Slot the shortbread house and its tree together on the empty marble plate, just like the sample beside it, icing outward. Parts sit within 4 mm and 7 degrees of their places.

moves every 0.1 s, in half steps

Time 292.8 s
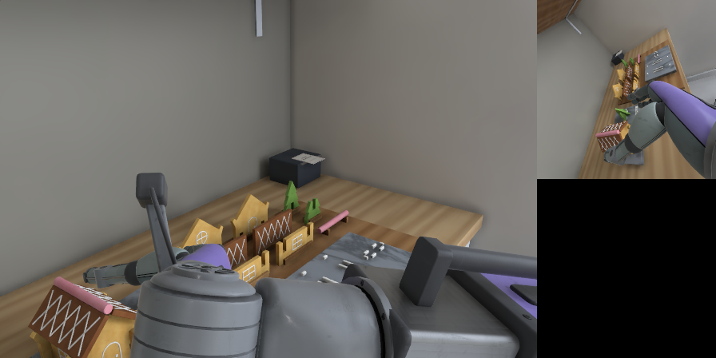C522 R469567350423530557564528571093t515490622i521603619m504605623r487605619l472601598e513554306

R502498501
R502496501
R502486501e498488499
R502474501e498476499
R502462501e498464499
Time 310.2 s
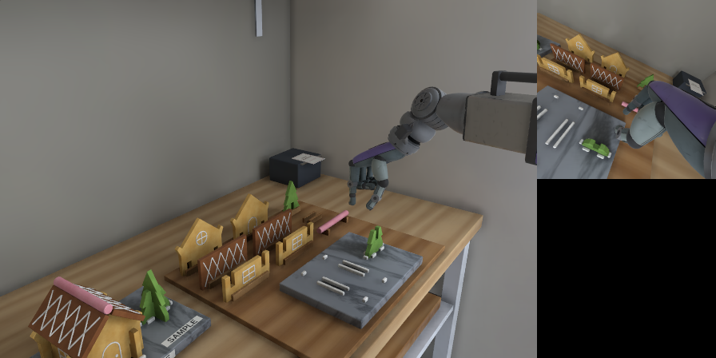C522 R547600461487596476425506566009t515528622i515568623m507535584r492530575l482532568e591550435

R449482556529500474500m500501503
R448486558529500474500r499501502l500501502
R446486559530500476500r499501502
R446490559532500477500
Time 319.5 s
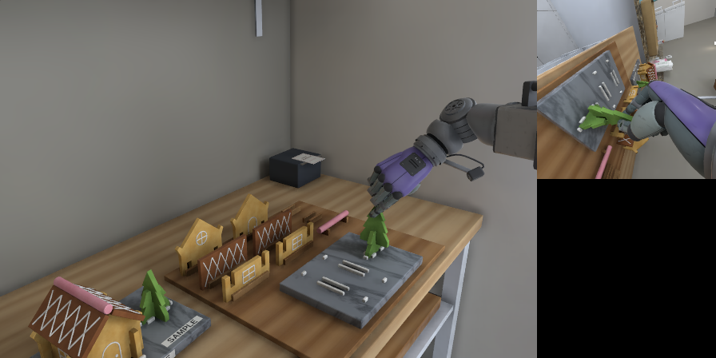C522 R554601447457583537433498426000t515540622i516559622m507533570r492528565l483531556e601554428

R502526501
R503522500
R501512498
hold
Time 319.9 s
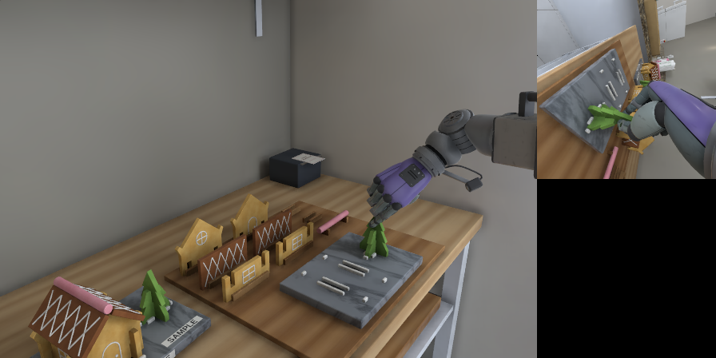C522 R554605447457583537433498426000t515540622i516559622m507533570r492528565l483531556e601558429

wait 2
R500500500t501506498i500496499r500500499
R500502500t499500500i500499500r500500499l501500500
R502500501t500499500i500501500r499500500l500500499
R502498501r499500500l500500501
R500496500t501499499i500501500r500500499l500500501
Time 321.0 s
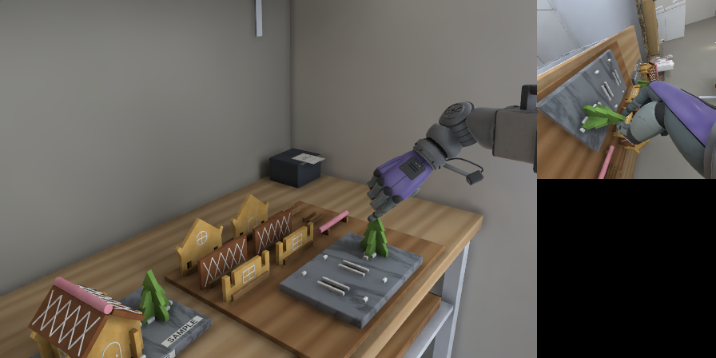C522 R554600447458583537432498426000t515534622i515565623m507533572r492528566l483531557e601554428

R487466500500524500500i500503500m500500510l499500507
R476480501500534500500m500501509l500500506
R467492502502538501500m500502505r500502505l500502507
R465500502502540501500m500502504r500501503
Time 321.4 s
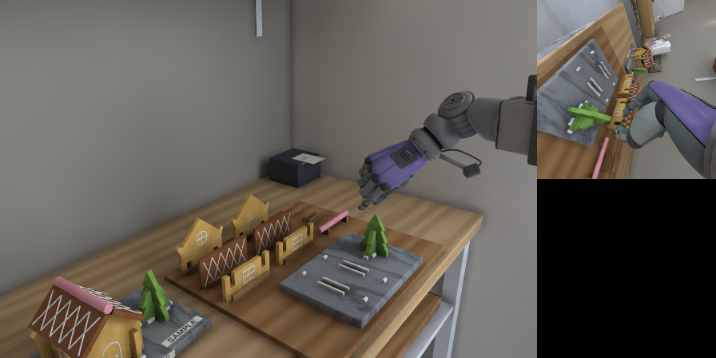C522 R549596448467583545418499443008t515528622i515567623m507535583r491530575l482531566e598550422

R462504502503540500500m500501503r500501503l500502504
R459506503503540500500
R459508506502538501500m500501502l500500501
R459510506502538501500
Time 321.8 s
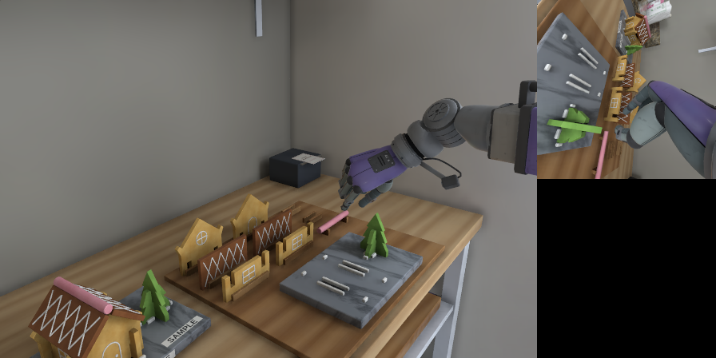C522 R542597449481583553405499467009t515528622i515568623m507536586r491532578l482532570e590551413

R458512504500540500500
R458514504501540498500
R457514506501540498500
R457514506502538501500
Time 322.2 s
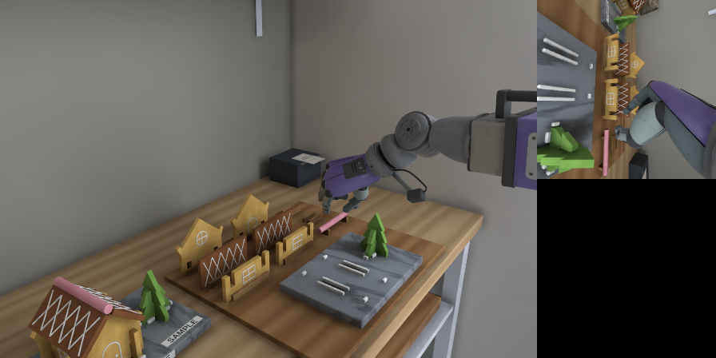C522 R533600451498583556400500495009t515528622i515568623m507537587r491532578l482532570e578553408

R457514506502538501500
R459516506501538498500
R458518507501540498500
R458518507500540500500
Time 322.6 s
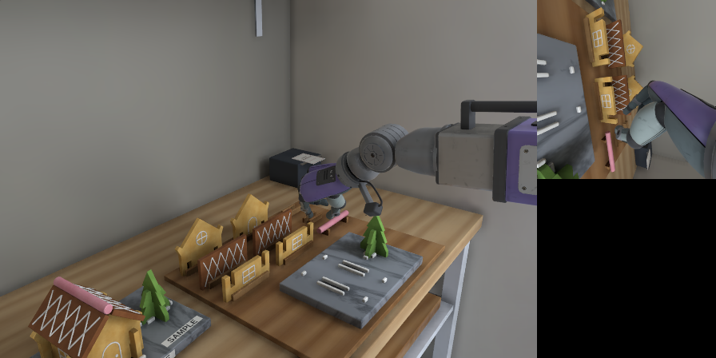C522 R525604452514582555403501523009t515528622i515568623m507537587r491532578l482532570e564557404

R461516507502540501500
R461516507502540501500
R464516507500538500500
R471516507500536500500
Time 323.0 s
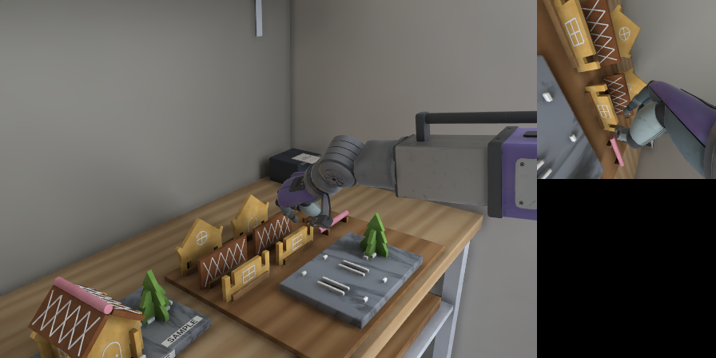C522 R517607453528582549413500549009t515528622i515568623m507537587r491532578l482532570e548560402

R478514505501532498500
R486510501501524498500
R494506501500514500500
R500502500500508500500
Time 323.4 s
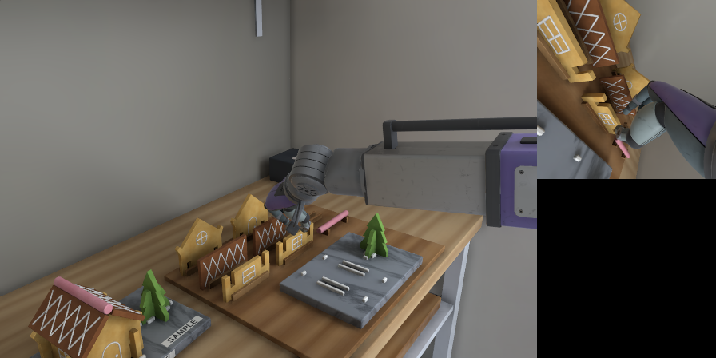C522 R514610454537582544423501564009t515528622i515568623m507537587r491532578l482532570e539562402

hold
hold
hold
hold
R504512501t500503500
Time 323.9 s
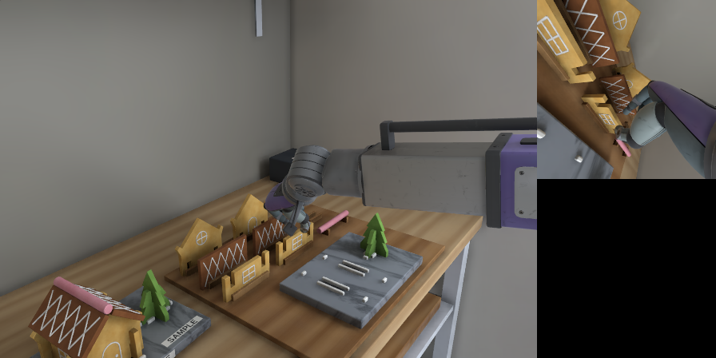C522 R514610454538582543424501565009t515528622i515568623m507537587r491532578l482532570e538563402

R504524501t500505500i500499500
R504526501
R503518500t500504500
R503510500t500504500i500499500
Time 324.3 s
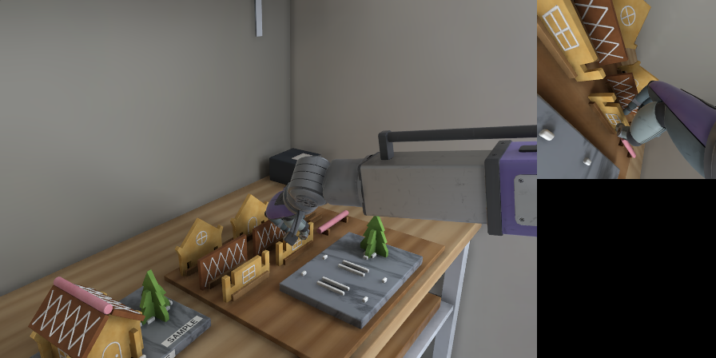C522 R514615454538582543424501565004t515533622i515567623m507537587r491532578l482532570e538567402

R503506500t500504500
Ri500499500
R502502501t500503500i500499500
Rt500503500i500499500
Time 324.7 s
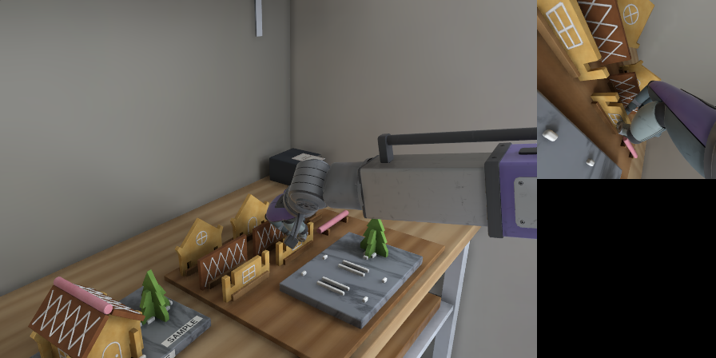C522 R514616454538582543424501565000t515537622i516566623m507537587r491532578l482532570e538568402

R503502500t500503500i500498500
Rt499503500
Rt499504500i500498500
Ri500496499
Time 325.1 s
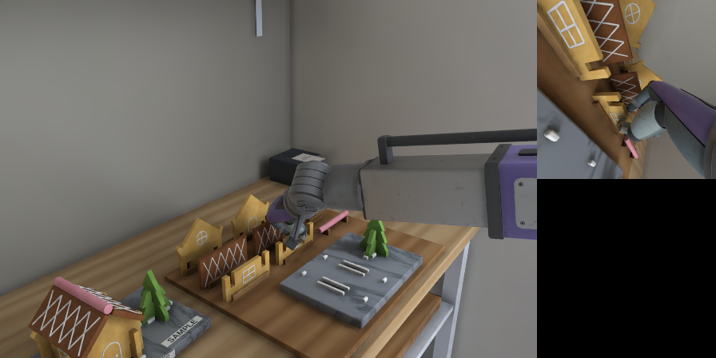C522 R514617454538582543424501565000t515539622i516564622m507537587r491532578l482532570e538568402

Rt500504500i501495499
Rt500504499
Rt500503498i499503500r500500499
Rt501508496i500499500m500498497r500499497l501500499
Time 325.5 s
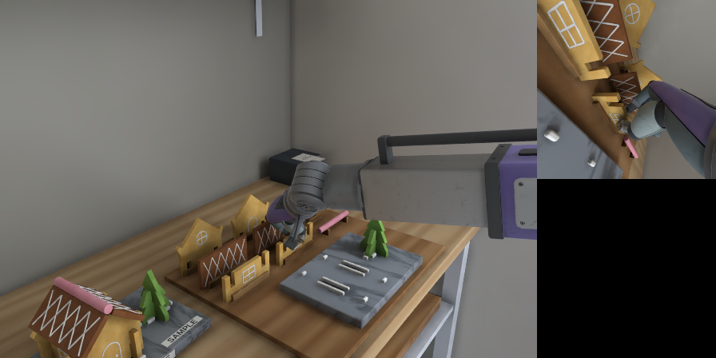C522 R514617454538582543424501565000t515540623i516562622m507537587r491532578l482532570e538568402

Rt501511495i501494499m500498496r500499496l502499496
R500496500m500498496r500499496
R501486498502498501500m500498496r500499496l502499496
R503472500502496501500t501511496i501492498m500498496r500499496l501499496
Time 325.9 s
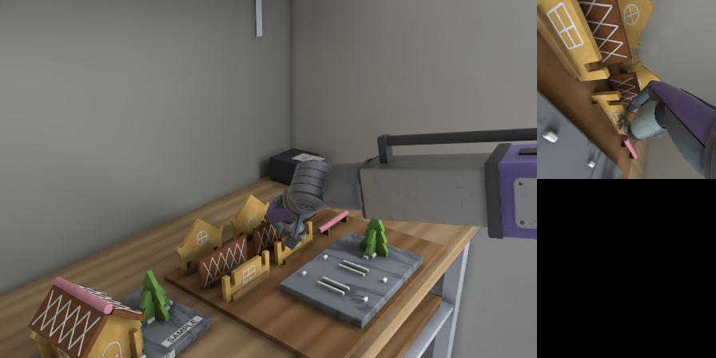C522 R514616454538582544424501564000t516542621i516562622m506536585r492530575l483531566e538567402

R508468496500488500500m500498496r500499496l501499496
R515474491500474500500m500498496r500499496l501499496
R521480484500464500500m500498496r500499496l501500497
R526482480499462502500m500499496r500499496l501500497
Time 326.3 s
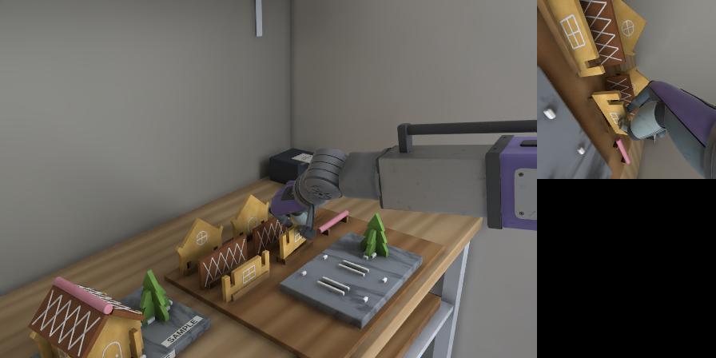C522 R516611452530582549414501551000t516542621i516562622m506535582r492529570l484530561e546563401

R528484482499462502500m500499496r500499496
R529486480499462502500
R529488480500462500500t500509497m501499496r500500496l500501499
R531488478502460501500
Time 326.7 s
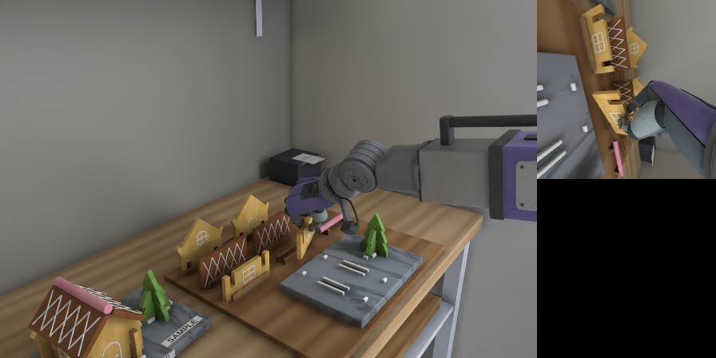C522 R521608448515582555404500526000t516543621i516562622m506535579r492528567l484530558e559560400

R532488480500460500500m500499496r500500496l500501499
R533490478500462500500
R531490478500462500500m500499496r500500497
R531490478497460500500m500499496
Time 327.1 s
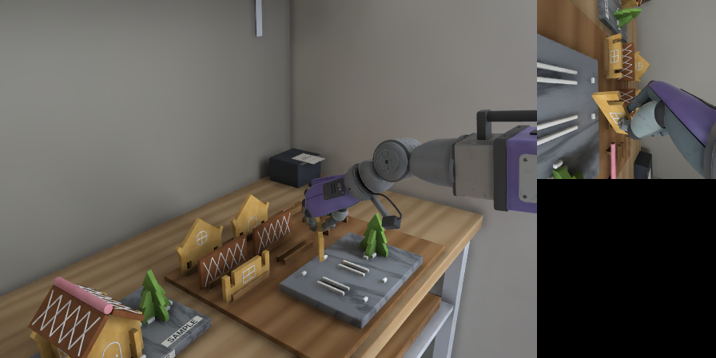C522 R526606444499581558400500499000t516543622i516562622m506535575r492528565l483531557e572559400

R531490478497460500500
R531492478500460500500i501491498m500499497
R529494480500460500500
R529496480500460500500m501499497
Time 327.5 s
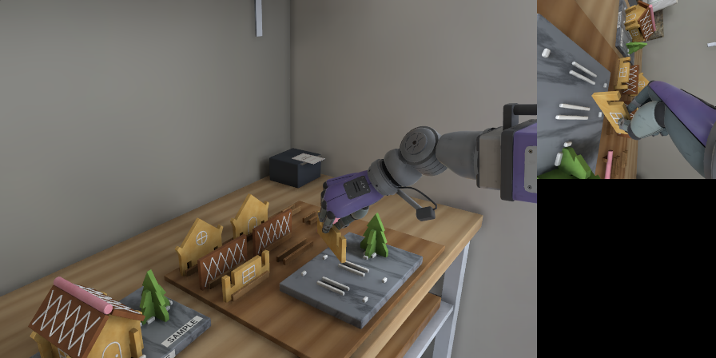C522 R532604439483582555404500471000t515543622i516562622m506534572r492528564l483531556e582557403

R529498480500460500500
R529498480498460499500
R530500483498460499500
R528504484498462499500
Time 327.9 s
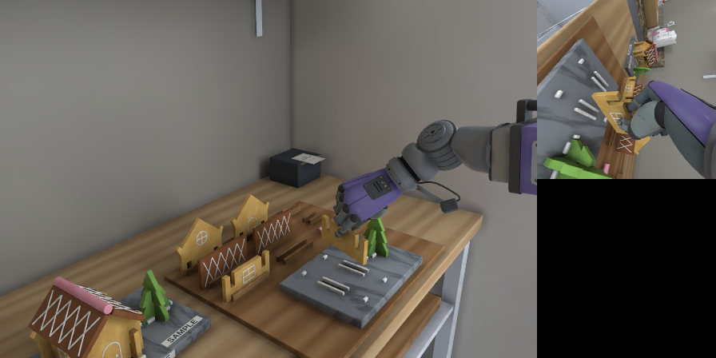C522 R537604435468581549416500445000t515543622i516562622m507533571r492528564l483531556e588557408

R524508486498464499500
R520512488498466499500
R514514493498472499500
R508514496498480499500
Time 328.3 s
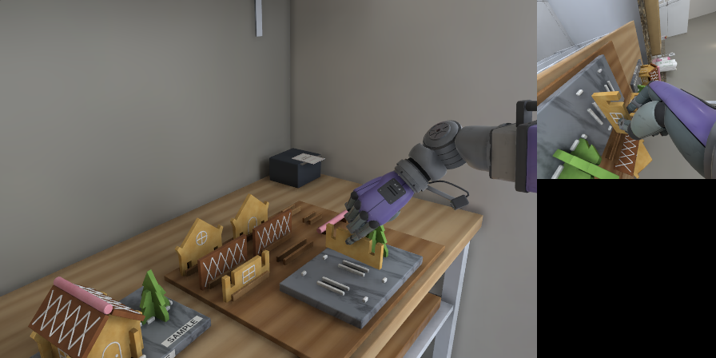C522 R541606432458581540431500427000t515543622i516562622m507533571r492528564l483531556e591559414

R504508498498488499500
hold
hold
hold
hold
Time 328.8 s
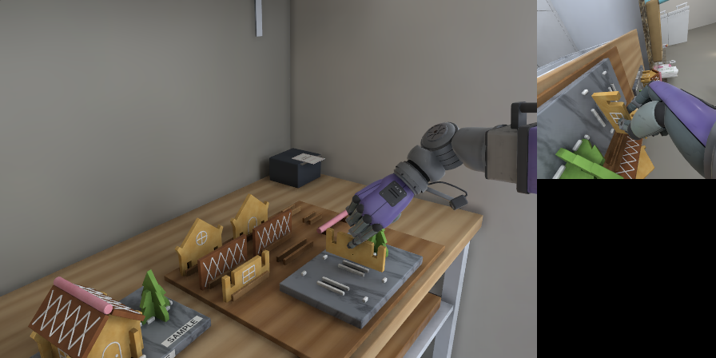C522 R541607432456582537435500424000t515543622i516562622m507533571r492528564l483531556e591560415

hold
R500508500497502500500
R500516500496502502500
R502518501496502502500
R502516501
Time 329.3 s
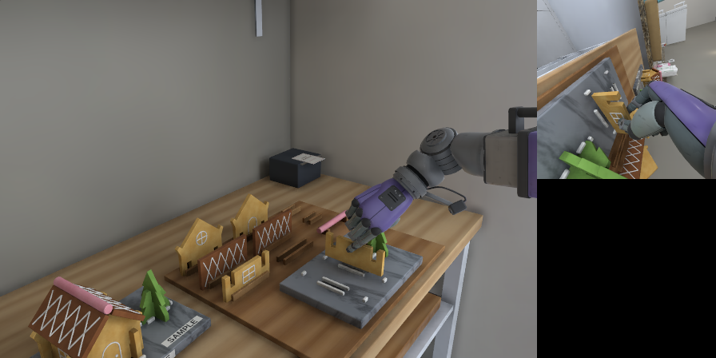C522 R541610432456582535434497425000t515543622i516562622m507533571r492528564l483531556e591562416

R502514501
R501510498
hold
hold
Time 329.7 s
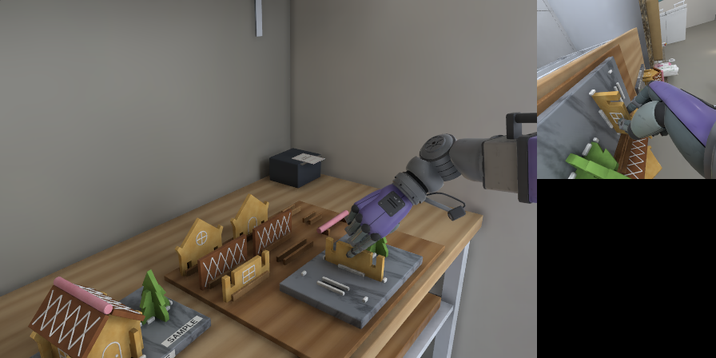C522 R541612432456583535434497425000t515543622i516562622m507533571r492528564l483531556e591564416

hold
R502500501t501505498i501496499r500500499
R502502501t500501500i500501500m500500501r500500501
R502500501t500499500m500500501r499500500
R501498498m500500499r500500499
R500496500t500499500i500501500m500500499r500500499
R500490500t500499500
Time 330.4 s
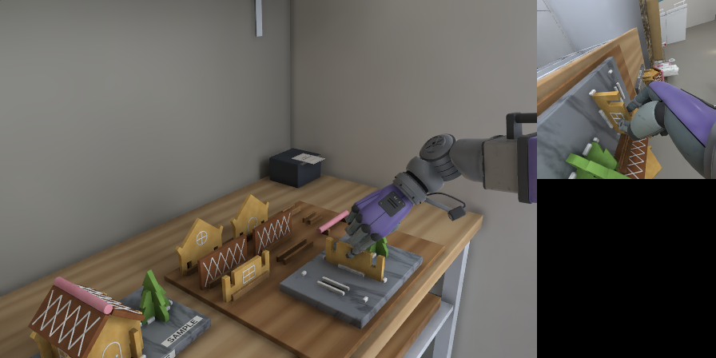C522 R541612432456583535434497425000t515541622i516564622m507533571r492528565l483531557e591564416

R500474500500502500500t500494500i500505501m500500501r500500501l500500501
R498462499496506499500t500489500i500507501m500502505r500500504l500500502
R488462498490514497500t500488500i499506500m499501510r499502509l499500508
R478470498484524495500m499500509l500499508
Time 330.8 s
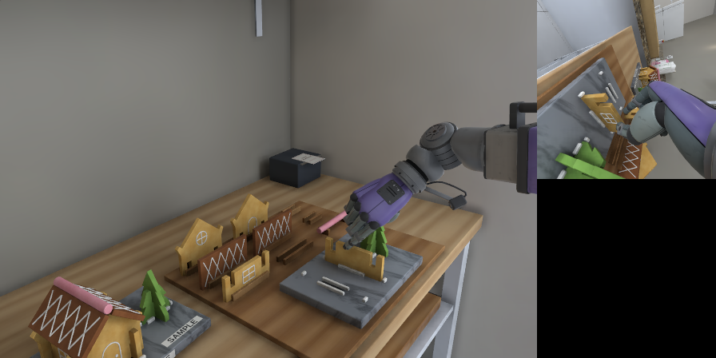C522 R540606432459584535431496428005t515532622i516570623m507534575r492529569l483531559e590559416

R468478498479528494500i499500500m499500508r499502508l499501510
R464484497477530494500i500499500m500501506r500501503l500502507
R460488496475530495500i500498500m500501503r500501503
R458490497475530495500i500498500m500501503
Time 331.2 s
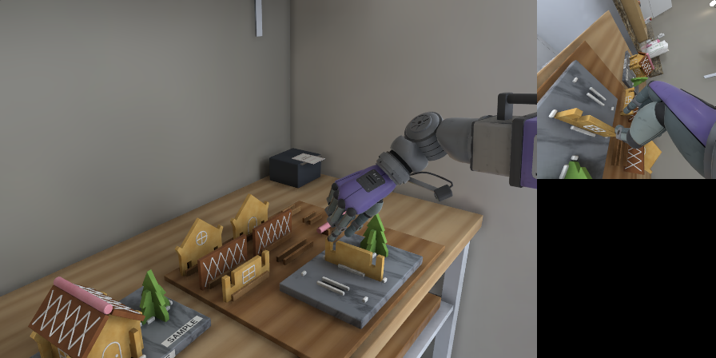C522 R533603431470591528417489446009t515528622i515570623m506535584r492531577l482532569e583556415

R458492497475530495500i500497500m500501502l500501502
R458494497477530497500i500498500
R458496497477530497500m500501501l500500501
R458496497476528498500m500501501l500500501
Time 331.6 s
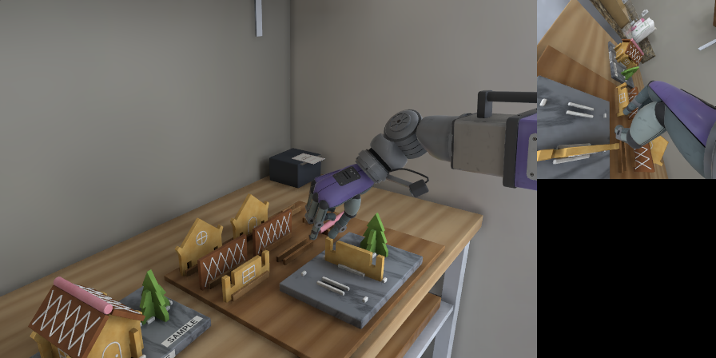C522 R524602430478596517407485467009t515528622i515568623m506536586r491531578l482532570e575555415

R457496499476530498500
R457498499476530498500
R458500497476530498500
R458502497476528498500
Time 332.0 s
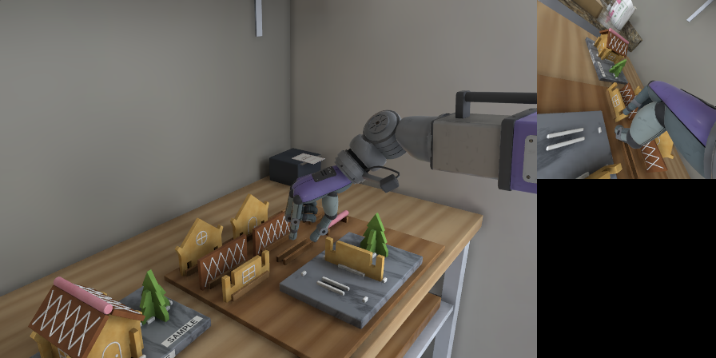C522 R515602429482598504402483490009t515528622i515568623m506536587r491531578l482532570e567555415

R460502498477530499500
R460502498476530501500
R461504497476530501500
R463506498474530500500
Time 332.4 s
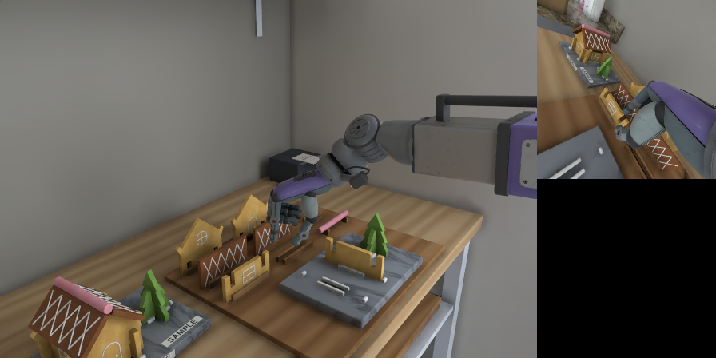C522 R506603429482598490402484514009t515528622i515568623m506536587r491531578l482532570e560556415

R463506498476530501500
R464506497476530501500
R466508498476530501500
R466510498476530501500
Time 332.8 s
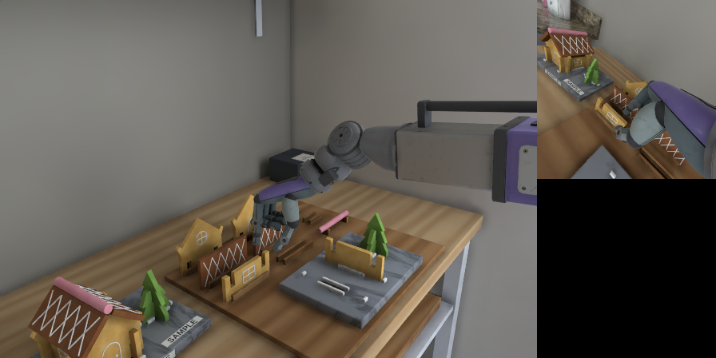C522 R498605428479595477408488537009t515528622i515568623m506536587r491531578l482532570e554558415

R468512498476530501500
R473514498477530502500
R477516499479528501500
R483516499482524500500
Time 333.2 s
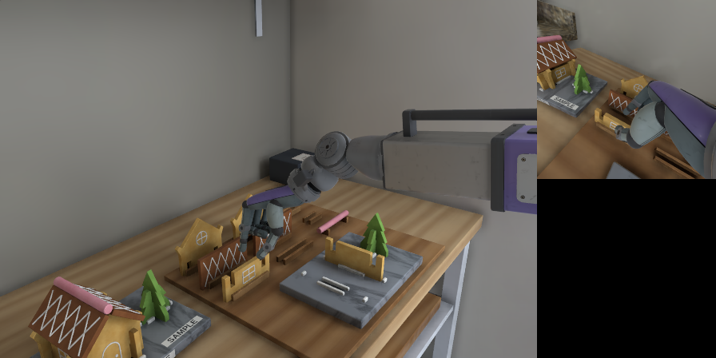C522 R492608427472590467418496557009t515528622i515568623m506536587r491531578l482532570e549562414

R493514499486518501500
R500510500492512501500
hold
hold
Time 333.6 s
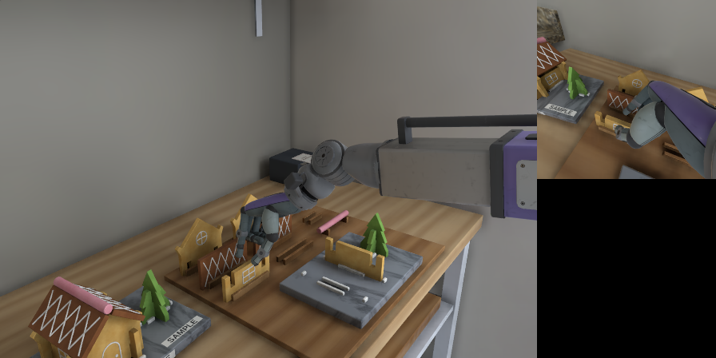C522 R490611427469588463424500565009t515528622i515568623m506536587r491531578l482532570e548564413

hold
hold
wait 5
R503510500t500503500i501496499
R503522500t500505500i501494499
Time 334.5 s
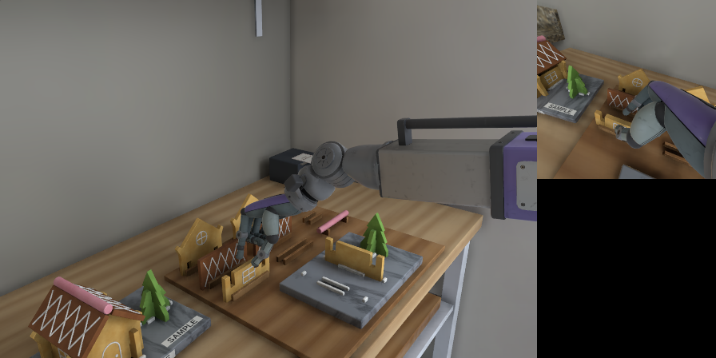C522 R490612427469588463424500565007t515529622i516565622m506536587r491531578l482532570e548565413

R503526500i501496500
R503520500t500505500i500501500
R504512498t500504500i500502500
R503504500t500504500i500498500
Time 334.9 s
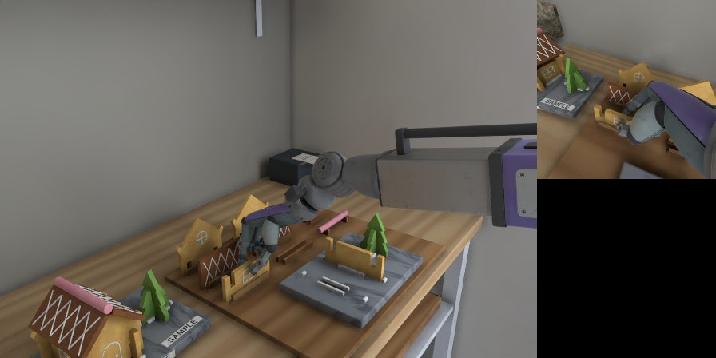C522 R491616427469588463424500565000t515535622i516564622m506536587r491531578l482532570e548568413

Rt500504500i500498500
R501500498t500504500i499500500
R501502498t500504500i500499500
Rt500504500i501496499
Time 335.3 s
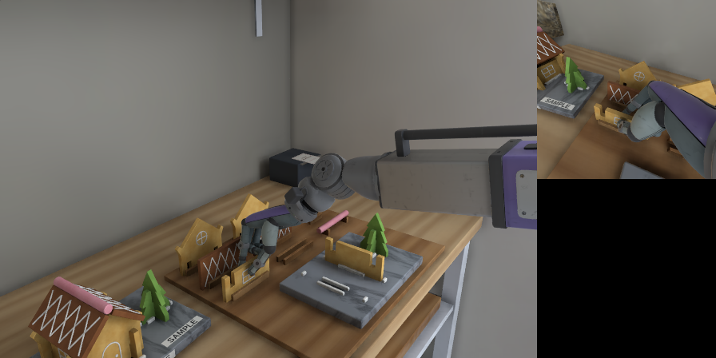C522 R491617427469588463424500565000t515538622i516563622m506536587r491531578l482532570e548569413

R502500501t500504500
Rt500503500i500499500
Rt500505498i500498500m500499499
Rt501509496i501493499m500498496r500499496l501499497
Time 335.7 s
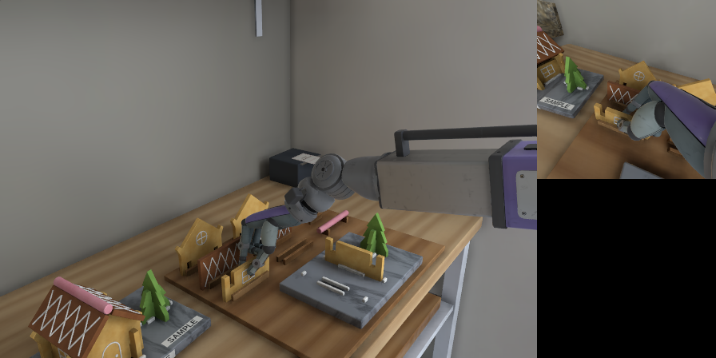C522 R491617427469588463424500565000t516540623i516561622m506537587r491531578l482532570e548569413

Rt500510495i501490498l502499496
Rt500512495i501489497m500498496r500499496
Rm500498496r500499496l502500496
Rt501513496m500498496r500499496l501499496
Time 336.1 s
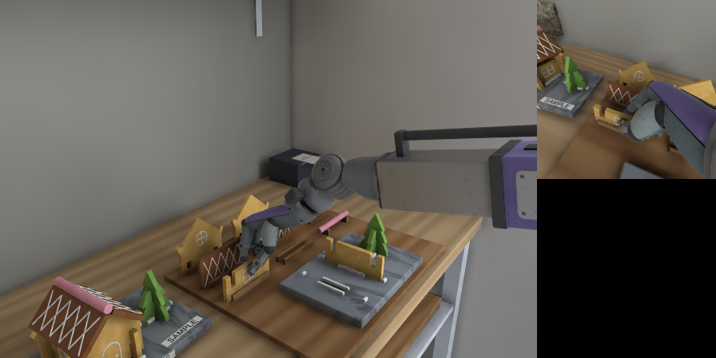C522 R491617427469588463424500565000t515540622i516559622m506535584r492530574l483531565e548569413

R503496500i501491498m500498496r500499496l501499496
R503486500500502500500m500498496r500499496l501499496
R503470500500504500500m500498496r500499496l501500497
R510462498499512502500
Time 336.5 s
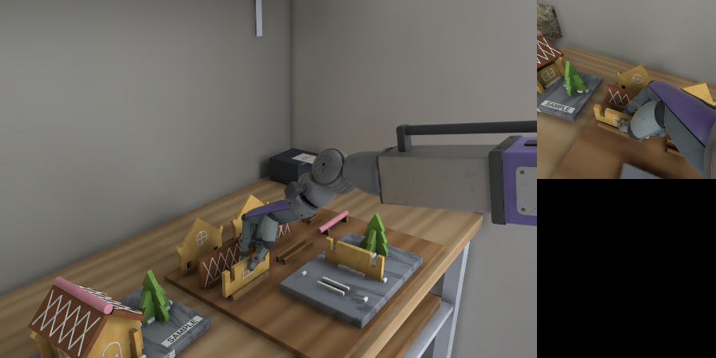C522 R491613427468588464425500566000t515540623i516559622m506535581r492529569l484530560e548567413

R518464494499526502500m501499496r500499496l500500498
R526472490500534500500
R532478490500538500500t502513495m501499496r500500496l500501498
R534484489500538500500
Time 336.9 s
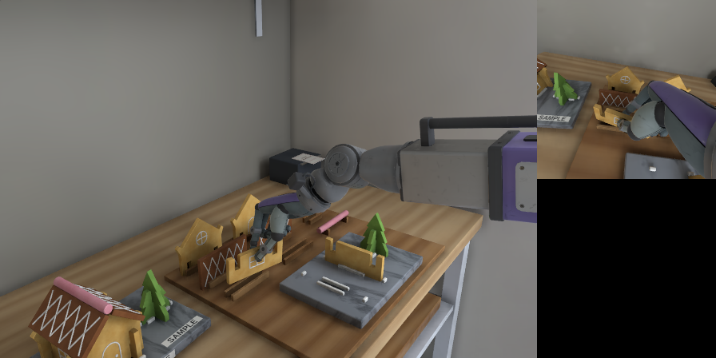C522 R496608425460587472443500582000t516540623i516559622m507534579r492528566l483531557e553562404

R537488489500540500500m500499496r500500497
R539490488500540500500
R539492488500538500500m500499496r500500497
R539492488500538500500m500499496
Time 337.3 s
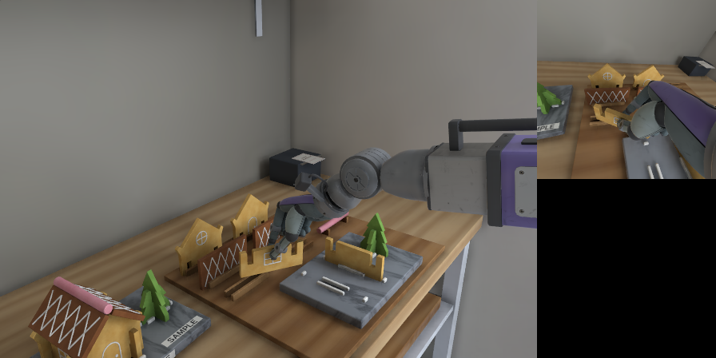C522 R503606423454587484468500595000t516540623i516559622m507534575r492528565l483531557e558560392

R539494488500540500500
R539494488501540498500m500499496
R539496488501540498500
R540496489500540500500
